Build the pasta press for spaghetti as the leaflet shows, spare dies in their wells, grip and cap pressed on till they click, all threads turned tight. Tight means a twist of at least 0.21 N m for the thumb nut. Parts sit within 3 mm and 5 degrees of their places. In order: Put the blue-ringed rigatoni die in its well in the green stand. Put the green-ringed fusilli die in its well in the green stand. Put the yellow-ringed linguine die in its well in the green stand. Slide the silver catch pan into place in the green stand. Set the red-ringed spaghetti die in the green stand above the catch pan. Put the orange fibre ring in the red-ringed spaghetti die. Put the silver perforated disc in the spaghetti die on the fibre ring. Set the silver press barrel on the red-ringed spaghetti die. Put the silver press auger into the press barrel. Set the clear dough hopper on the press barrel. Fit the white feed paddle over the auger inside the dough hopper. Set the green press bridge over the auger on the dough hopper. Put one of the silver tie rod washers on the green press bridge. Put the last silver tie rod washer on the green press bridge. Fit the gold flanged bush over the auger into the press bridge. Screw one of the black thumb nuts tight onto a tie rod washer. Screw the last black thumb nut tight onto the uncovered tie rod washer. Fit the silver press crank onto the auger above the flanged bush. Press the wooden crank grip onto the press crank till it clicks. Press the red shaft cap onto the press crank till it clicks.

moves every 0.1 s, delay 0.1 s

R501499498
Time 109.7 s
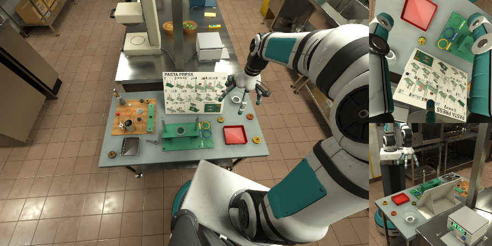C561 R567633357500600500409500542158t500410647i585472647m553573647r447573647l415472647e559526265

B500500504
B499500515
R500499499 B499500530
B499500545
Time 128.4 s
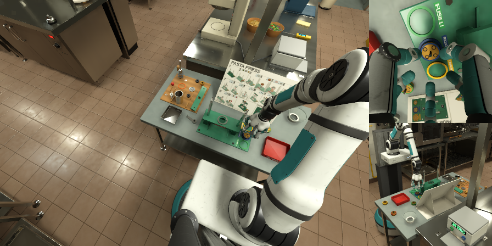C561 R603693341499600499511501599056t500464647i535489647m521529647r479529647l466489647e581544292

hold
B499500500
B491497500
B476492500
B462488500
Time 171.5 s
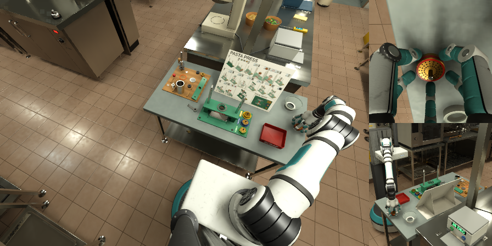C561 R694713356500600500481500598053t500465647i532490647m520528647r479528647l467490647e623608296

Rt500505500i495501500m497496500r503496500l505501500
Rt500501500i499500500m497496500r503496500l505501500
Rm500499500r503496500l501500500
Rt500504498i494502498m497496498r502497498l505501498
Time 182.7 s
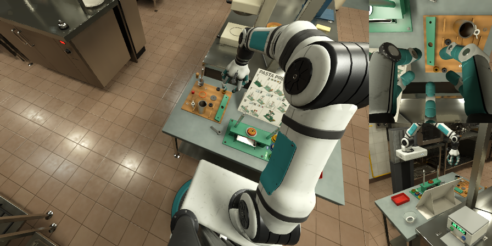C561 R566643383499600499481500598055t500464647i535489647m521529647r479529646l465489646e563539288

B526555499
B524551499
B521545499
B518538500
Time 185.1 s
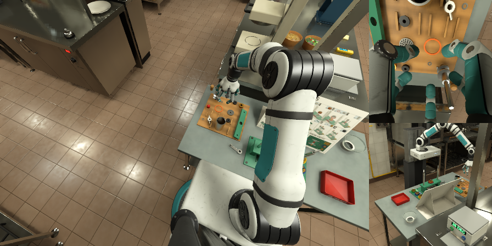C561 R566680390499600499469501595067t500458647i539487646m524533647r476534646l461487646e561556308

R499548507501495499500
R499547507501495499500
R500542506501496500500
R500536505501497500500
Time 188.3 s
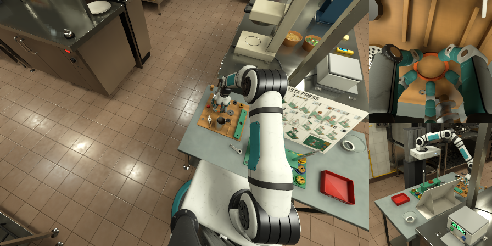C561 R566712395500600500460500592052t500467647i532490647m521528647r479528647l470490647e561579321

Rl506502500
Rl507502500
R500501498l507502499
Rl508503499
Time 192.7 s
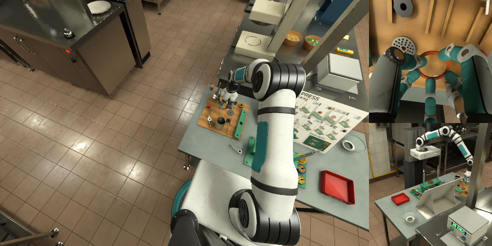C561 R578698392500600500462500592036t500477643i532489646m519528646r487518642l475492648e567568316

R546477485500502500500
R546479482500502500500
R546481480500503500500
R544482477499503500500
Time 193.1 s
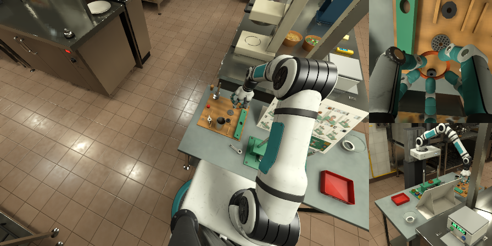C561 R597689385500600501465499594036t500477643i532489646m519528646r487518642l474492648e576561309

R543483474499502500500
R541484470500502499500
R539485466500503499500
R535485463500503500500
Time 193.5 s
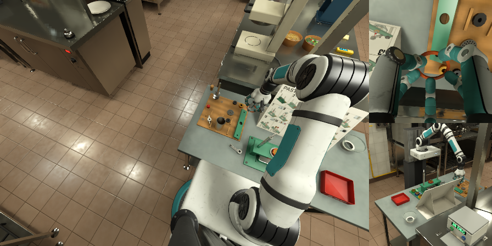C561 R614683373500600500468500595036t500477643i532489646m519528646r487518642l474492648e583554301

R532486459500503500500
R528488456499503500500
R524489453499503500500
R519491451500503500500
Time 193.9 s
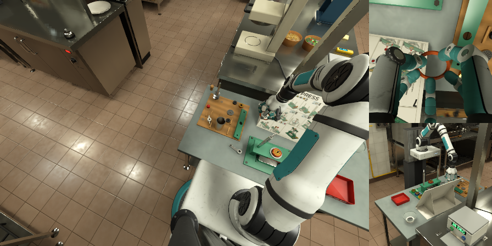C561 R626678354500600500472500596036t500477643i532489646m519528646r487518642l474492648e587546290

R515492450500503499500
R511494448
R507496447499502500500i487505495
R503498447499503500500
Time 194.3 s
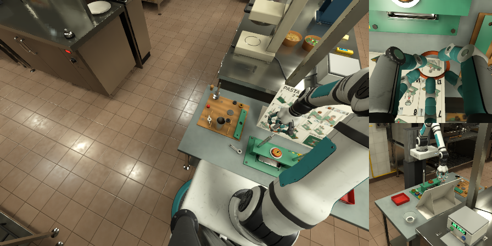C561 R631675335500600501475499597036t500477643i532489646m519528646r487518642l474492648e587540281

R500500448499503500500
R498503451
R497507457500502500500
R497510468
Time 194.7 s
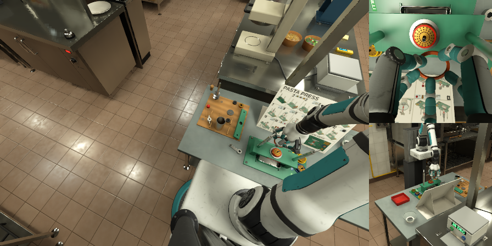C561 R630676314500600500478500598036t500477643i532489646m519528646r487518642l474492648e586534271

R498511480
R499509490
R499505495
hold
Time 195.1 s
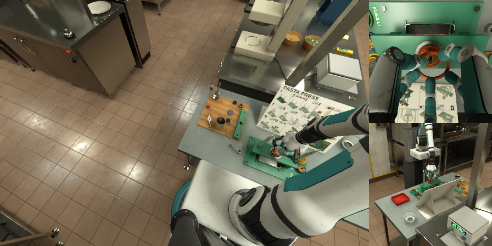C561 R629681307500600500480500598036t500477643i532489646m519528646r487518642l474492648e587533268

R500500499
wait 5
R499500499
hold
hold
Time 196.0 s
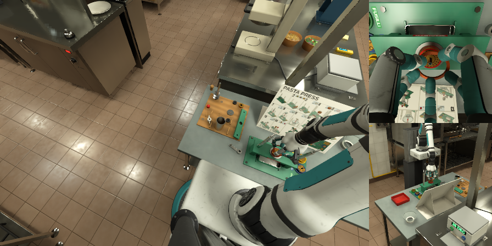C561 R629681307500600500480500598036t500477643i532489646m519528646r487518642l474492648e588534268

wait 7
R501508499500500499500
R502515498500500498500
R502515498
R501511498
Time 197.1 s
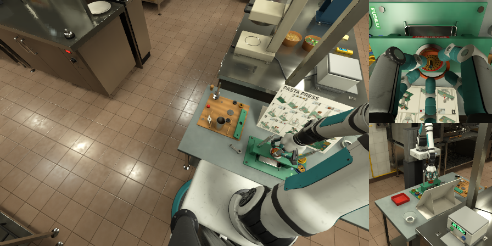C561 R630685307502600500480500598036t500477643i532489646m519528646r487518642l474492648e590536271

R500509499
R500509499
R500505499
hold
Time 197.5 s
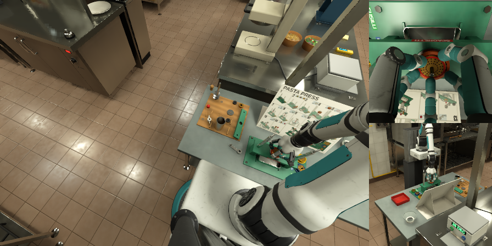C561 R630689306502600500480500598036t500477643i532489646m519528646r488517642l474492648e592538273

hold
Rt500498501i489504496m494490496r498502501l514505493
Rt500491502i497502498m499497498r494507503l503501496
Rt500484504i505499500m504504500r489514505l491497499
Rt500482503i509498500m506506500r488516505l486495499
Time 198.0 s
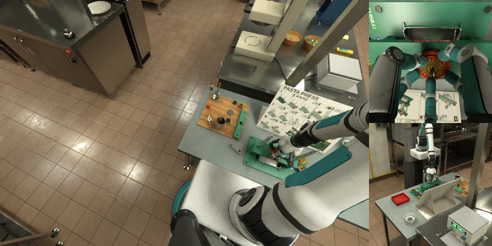C561 R630689306502600500480500598037t500476643i531489646m519528646r487518642l474492648e592538273

Ri510498501m506507501r486518506l485495500
Ri506498500r489515504l491497500
Ri502499500m501502500r497505501l497499500
Rr501500500
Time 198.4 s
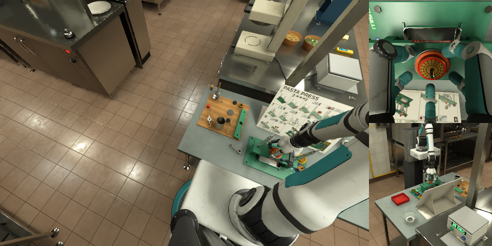C561 R630690306502600500480500598069t500458646i540487646m525534647r474536647l460487647e593538273

R500493499
R500483500
R502473507
R506467519
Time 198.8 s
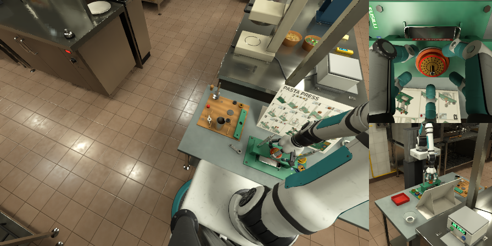C561 R630687306502600500480500598069t500458646i540487646m524534646r475535647l460487647e591536271

R509467531
R511471540
R510477546
R508481549500499501500
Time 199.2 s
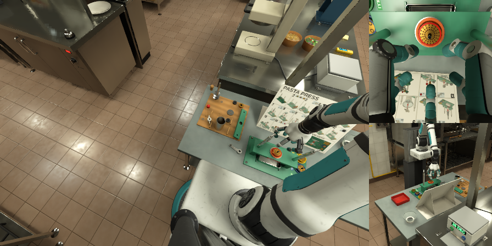C561 R634673319502600500480500598068t500458646i540487646m524534646r475535647l460487647e586534271

R505484550
R501488550500499500500
R495491550
R489494551501499500500
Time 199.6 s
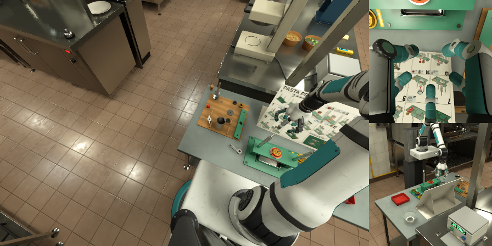C561 R636666343502600499478501598068t500458646i540487646m524534646r475535647l460487647e587540282

R482498549501499501500
R476502546
R470506541501499500500
R465510536501499500500
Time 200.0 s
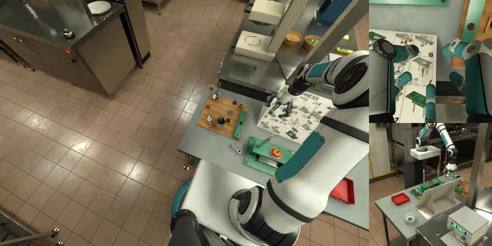C561 R628666364501600499477501597068t500458646i540487646m524534646r475535647l460487647e585547292

R461513531
R459517526501499501500
R458521522
R458524518
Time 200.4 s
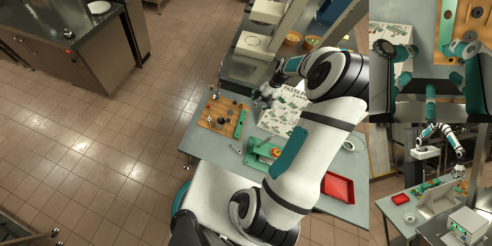C561 R613672376501600499476501597068t500458646i540487646m524534646r475535647l460487647e581551299

R459528514
R461532510500499500500
R465537508
R470541506
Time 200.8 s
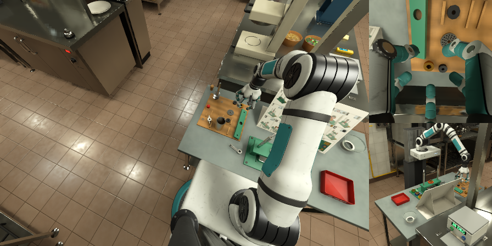C561 R594686384501600499475501597068t500458646i540487646m524534646r475535647l460487647e573560309

R477541504501500501500
R486537502
R493530500
R497523499
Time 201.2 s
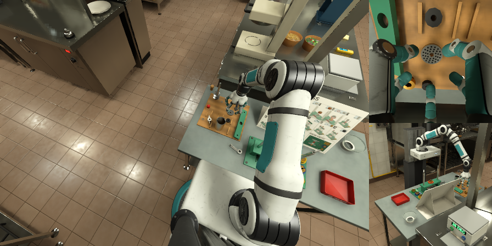C561 R585703386500600499475501597068t500458646i540487646m524534646r475535647l460487647e571569316

R499514498
R500506499
R500500499
hold
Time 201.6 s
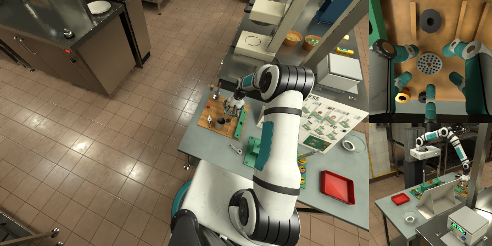C561 R585709386500600500475500597068t500458646i540487646m524534646r475535647l460487647e571572317

hold
hold
R501503499t500501500i499501500m499499500r501498499l502500500
R502508498t500504500i496502500m498497500r502496499l504501500
R502509498t500503500i496502499m497496499r503495499l505502499
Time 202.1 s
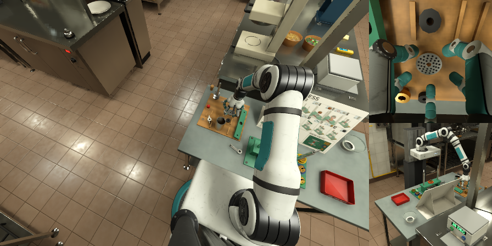C561 R585710386500600500475500597067t500458646i540487646m524534646r476534647l461487647e572573318

R501507499t500500501i499500500m500499500r500499500l501500500
Rt500499500l501500500
Rt500503499i496501499m498496499r502497499l505501499
Rt500508497i490503497m494492497r506492497l510503497
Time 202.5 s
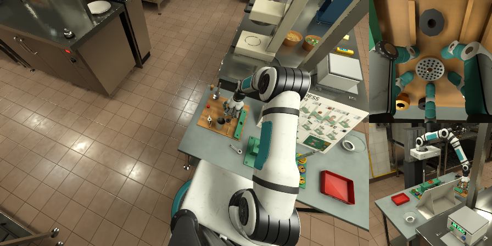C561 R585713386500600500475500597063t500460647i537488646m523532646r477531646l464488646e572575318

Rt500509497i488504496m492490496r508490496l512504496
R501499499t500498501i502499501m501502501r499502501l496499501
hold
Rt500495502i508497503m505507503l491497503
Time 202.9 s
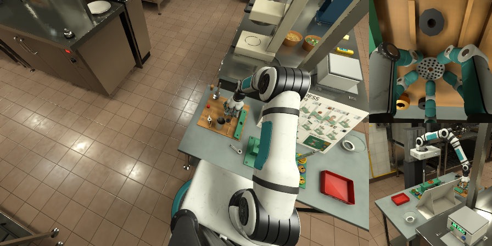C561 R585713386500600500475500597050t500465645i531490644m519526644r481526645l470490645e572575318

Rl496499501
Rt500503501i498501501m499498501r501498501l503501501
Rt500504500i496502500m498496500r502497500l504502500
Rt500505500i495502500m497496500r502496500l505502500
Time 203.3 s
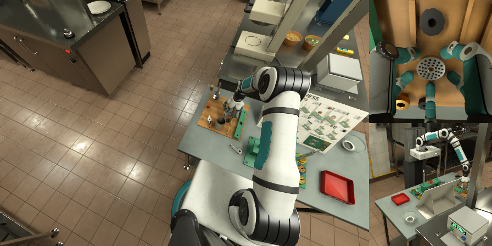C561 R585713386500600500475500597057t500463647i535488647m522530647r479529647l465488647e572575318

Rt500505500i495502500m497496500r503496500l506502500
Rt500505500i495501500m497496500r503496500l505502500
Rt500505500i495501500m497496500r503496500l505502500
Rt500505500i495502500m497496500r503496500l505502500
